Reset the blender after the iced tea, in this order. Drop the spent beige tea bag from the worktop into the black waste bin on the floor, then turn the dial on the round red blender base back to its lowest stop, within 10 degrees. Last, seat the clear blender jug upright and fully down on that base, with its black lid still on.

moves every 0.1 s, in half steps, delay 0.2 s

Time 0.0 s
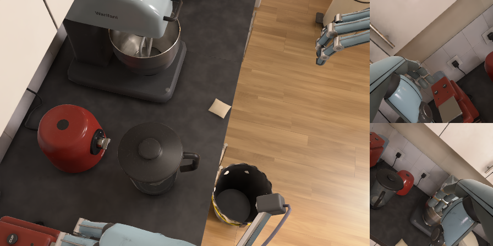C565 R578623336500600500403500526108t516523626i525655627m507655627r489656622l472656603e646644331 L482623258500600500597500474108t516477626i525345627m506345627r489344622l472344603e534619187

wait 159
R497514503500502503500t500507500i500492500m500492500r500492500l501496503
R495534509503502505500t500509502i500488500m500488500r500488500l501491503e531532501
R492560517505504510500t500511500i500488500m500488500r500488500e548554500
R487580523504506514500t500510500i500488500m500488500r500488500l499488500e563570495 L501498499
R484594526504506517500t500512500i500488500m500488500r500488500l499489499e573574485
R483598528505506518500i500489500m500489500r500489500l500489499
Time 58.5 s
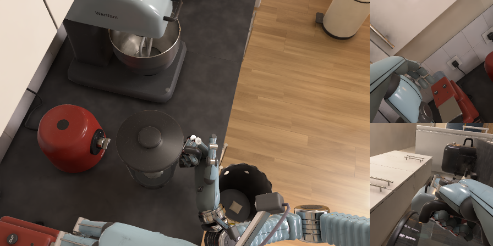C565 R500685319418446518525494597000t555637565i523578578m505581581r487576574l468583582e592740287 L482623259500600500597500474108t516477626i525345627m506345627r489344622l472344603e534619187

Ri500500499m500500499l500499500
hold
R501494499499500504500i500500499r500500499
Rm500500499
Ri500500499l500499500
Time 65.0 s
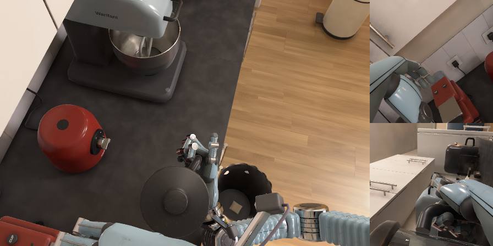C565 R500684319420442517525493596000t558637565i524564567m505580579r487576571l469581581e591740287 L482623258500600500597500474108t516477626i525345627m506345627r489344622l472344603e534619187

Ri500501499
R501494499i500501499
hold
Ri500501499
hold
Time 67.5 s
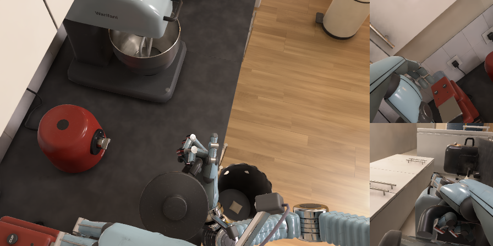C565 R500684319420442517525494597000t558637565i524560562m505580579r487576571l469581581e591740287 L482623258500600500597500474108t516477626i525345627m506345627r489344622l472344603e534619187

hold
hold
hold
hold
hold
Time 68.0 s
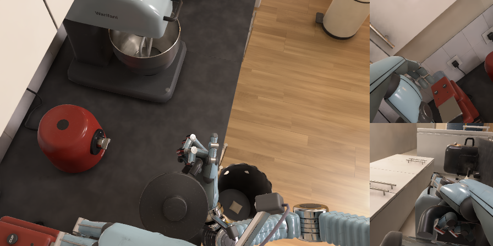C565 R500684319420442517525494597000t558637565i523560562m505580579r487576571l469581581e591740287 L482623258500600500597500474108t516477626i525345627m506345627r489344622l472344603e534619187

hold
hold
hold
hold
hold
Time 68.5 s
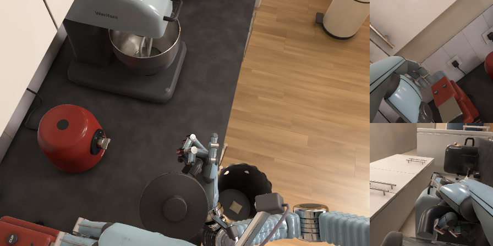C565 R500684319420442517525494597000t558637565i523560561m505580579r487576571l469581581e591740287 L482623258500600500597500474108t516477626i525345627m506345627r489344622l472344603e534619187

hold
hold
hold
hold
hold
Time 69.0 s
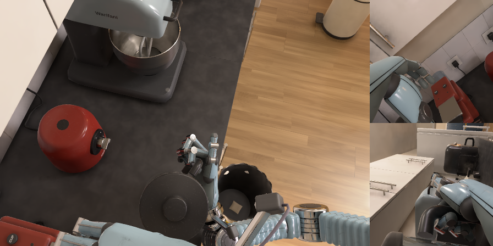C565 R500684319420442517525494597000t558637565i523560561m505580579r487576571l469581581e591740287 L482623258500600500597500474108t516477626i525345627m506345627r489344622l472344603e534619187

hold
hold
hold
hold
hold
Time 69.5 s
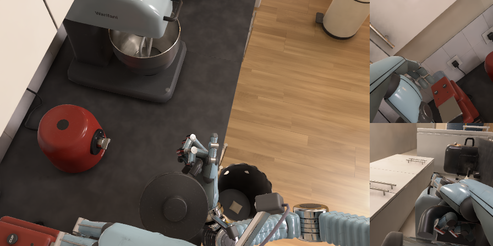C565 R500684319420442517525494597000t558637565i523560561m505580578r487576571l469581581e591740287 L482623258500600500597500474108t516477626i525345627m506345627r489344622l472344603e534619187

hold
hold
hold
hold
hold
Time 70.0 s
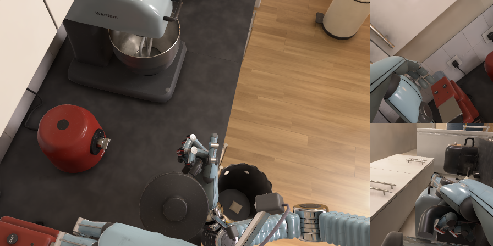C565 R500684319420442517525494597000t558637565i523560561m505580578r487576571l469581581e591740287 L482623258500600500597500474108t516477626i525345627m506345627r489344622l472344603e534619187

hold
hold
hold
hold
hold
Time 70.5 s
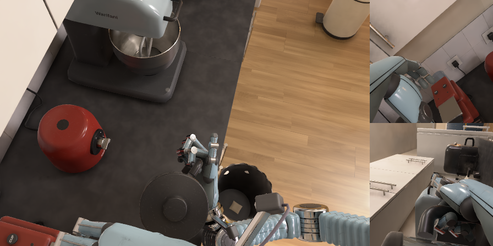C565 R500684319420442517525494597000t558637565i523560561m505580578r487576571l469581581e591740287 L482623258500600500597500474108t516477626i525345627m506345627r489344622l472344603e534619187

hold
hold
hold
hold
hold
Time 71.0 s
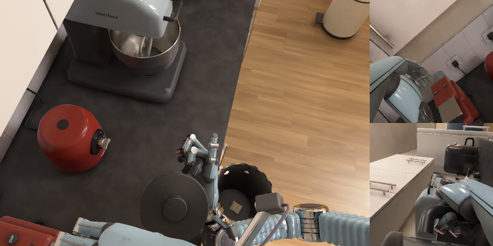C565 R500684319420442517525494597000t558637565i523560561m505580578r487576571l469581581e591740287 L482623258500600500597500474108t516477626i525345627m506345627r489344622l472344603e534619187

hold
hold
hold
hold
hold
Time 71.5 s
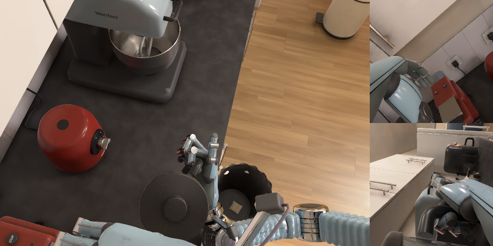C565 R500684319420442517525494597000t558637565i523560561m505580578r487576571l469581581e591740287 L482623258500600500597500474108t516477626i525345627m506345627r489344622l472344603e534619187

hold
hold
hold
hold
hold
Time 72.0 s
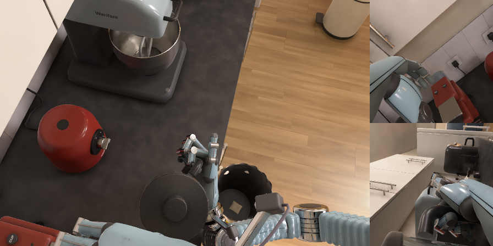C565 R500684319420442517525494597000t558637565i523560561m505580578r487576571l469581581e591740287 L482623258500600500597500474108t516477626i525345627m506345627r489344622l472344603e534619187

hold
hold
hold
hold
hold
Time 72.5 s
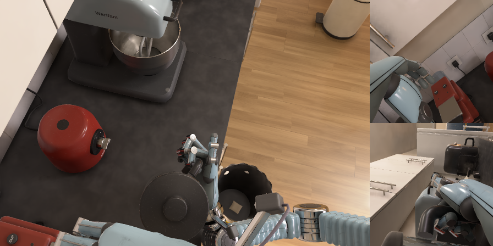C565 R500684319420442517525494597000t558637565i523560561m505580578r487576571l469581581e591740287 L482623258500600500597500474108t516477626i525345627m506345627r489344622l472344603e534619187

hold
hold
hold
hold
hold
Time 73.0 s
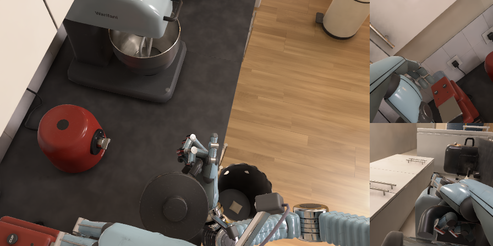C565 R500684319420442517525494597000t558637565i523560561m505580578r487576571l469581581e591740287 L482623258500600500597500474108t516477626i525345627m506345627r489344622l472344603e534619187

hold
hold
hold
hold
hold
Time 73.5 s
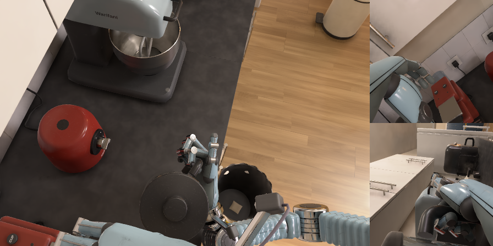C565 R500684319420442517525494597000t558637565i523560561m505580578r487576571l469581581e591740287 L482623258500600500597500474108t516477626i525345627m506345627r489344622l472344603e534619187

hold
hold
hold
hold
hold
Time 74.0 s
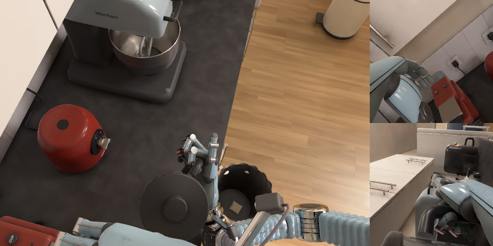C565 R500684319420442517525494597000t558637565i523560561m505580578r487576571l469581581e591740287 L482623258500600500597500474108t516477626i525345627m506345627r489344622l472344603e534619187

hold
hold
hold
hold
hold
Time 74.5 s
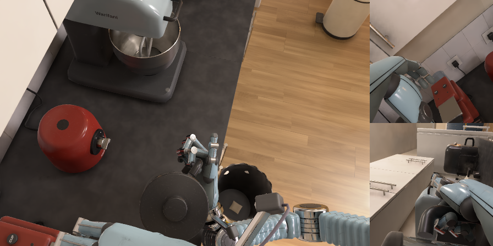C565 R500684319420442517525494597000t558637565i523560561m505580578r487576571l469581581e591740287 L482623258500600500597500474108t516477626i525345627m506345627r489344622l472344603e534619187

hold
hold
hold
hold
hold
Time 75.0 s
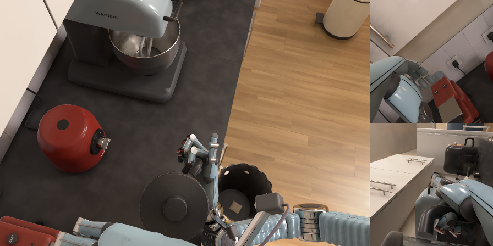C565 R500684319420442517525494597000t558637565i523560561m505580578r487576571l469581581e591740287 L482623258500600500597500474108t516477626i525345627m506345627r489344622l472344603e534619187

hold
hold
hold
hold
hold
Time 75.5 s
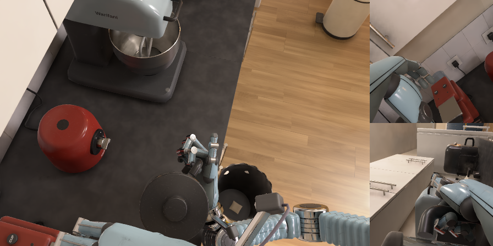C565 R500684319420442517525494597000t558637565i523560561m505580578r487576571l469581581e591740287 L482623258500600500597500474108t516477626i525345627m506345627r489344622l472344603e534619187

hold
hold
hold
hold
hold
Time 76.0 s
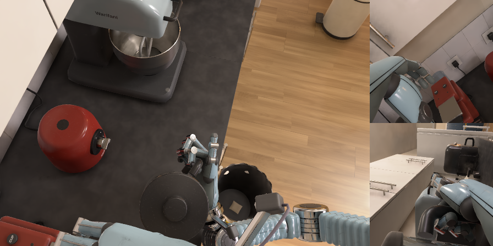C565 R500684319420442517525494597000t558637565i523560561m505580578r487576571l469581581e591740287 L482623258500600500597500474108t516477626i525345627m506345627r489344622l472344603e534619187

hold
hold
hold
R499496504492500500500
R498498509490500499500
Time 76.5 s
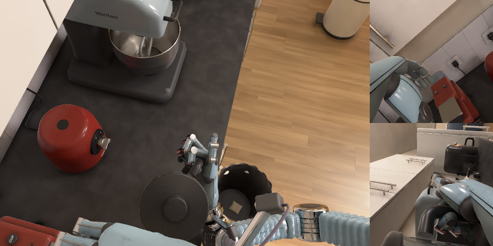C565 R500684319420442517525494597000t558637565i523560561m505580578r487576571l469581581e591740287 L482623258500600500597500474108t516477626i525345627m506345627r489344622l472344603e534619187

R495500514486500498500
R495502520481500497500e492496500
R494502522479500497500e492496500
R491504525477500496500e488498492
R491506525476500494500e488498489
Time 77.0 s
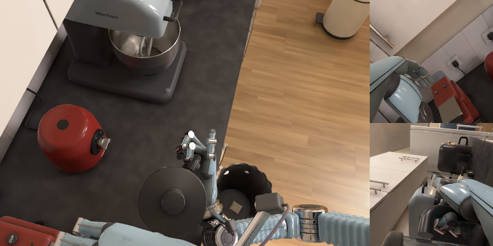C565 R499685323419446522525501597000t558637565i523560561m505580578r487576571l469581581e590739287 L482623258500600500597500474108t516477626i525345627m506345627r489344622l472344603e534619187

R491504525477500496500e487498491
R493502526477500496500e485496489
R493504526477500493500e484496491
R494502524478502494500
R494502522480502495500
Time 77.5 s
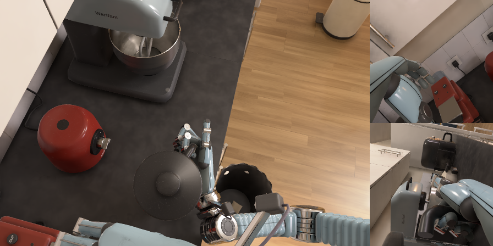C565 R496688330416454530525516595000t558637565i523560561m505580578r487576571l469581581e587738286 L482623259500600500597500474108t516477626i525345627m506345627r489344622l472344603e534619187

R495500514481500497500
R498500509486500498500
R499496504490500499500
hold
hold
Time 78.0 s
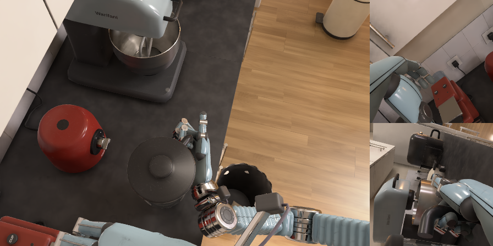C565 R494690336414462535527526593000t558637565i523560561m505580578r487576571l469581581e583737285 L482623258500600500597500474108t516477626i525345627m506345627r489344622l472344603e534619187

hold
R501496499493500502500
hold
hold
hold
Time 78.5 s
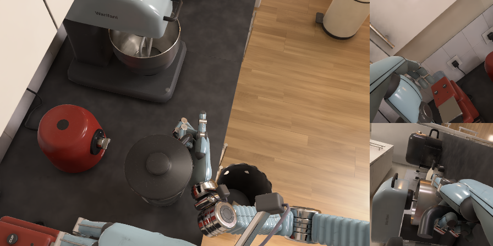C565 R494690336414463536527527592000t558637565i523560561m505580578r487576571l469581581e583737285 L482623259500600500597500474108t516477626i525345627m506345627r489344622l472344603e534619187

hold
hold
hold
hold
hold
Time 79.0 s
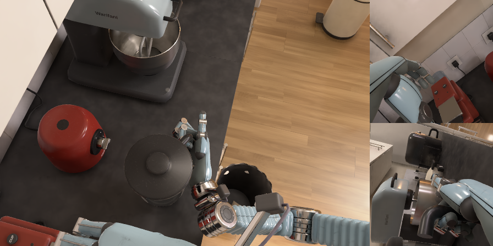C565 R494690336414463536527527592000t558637565i523560561m505580578r487576571l469581581e583737285 L482623259500600500597500474108t516477626i525345627m506345627r489344622l472344603e534619187

hold
hold
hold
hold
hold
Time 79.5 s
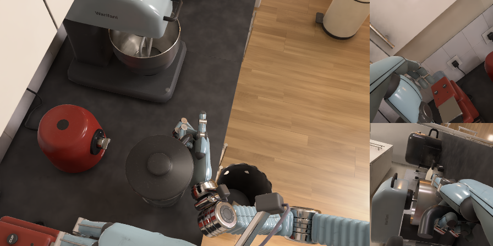C565 R494690336414463536527527592000t558637565i523560561m505580578r487576571l469581581e583737285 L482623259500600500597500474108t516477626i525345627m506345627r489344622l472344603e534619187

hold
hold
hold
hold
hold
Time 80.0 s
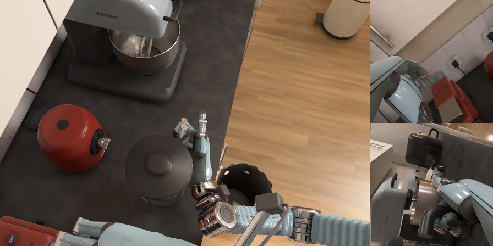C565 R494690336414463536527527592000t558637565i523560561m505580578r487576571l469581581e583737285 L482623259500600500597500474108t516477626i525345627m506345627r489344622l472344603e534619187

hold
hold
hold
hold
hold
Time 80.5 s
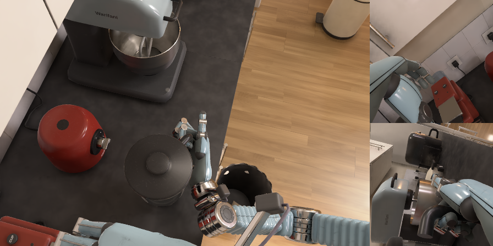C565 R494690336414463536527527592000t558637565i523560561m505580578r487576571l469581581e583737285 L482623259500600500597500474108t516477626i525345627m506345627r489344622l472344603e534619187

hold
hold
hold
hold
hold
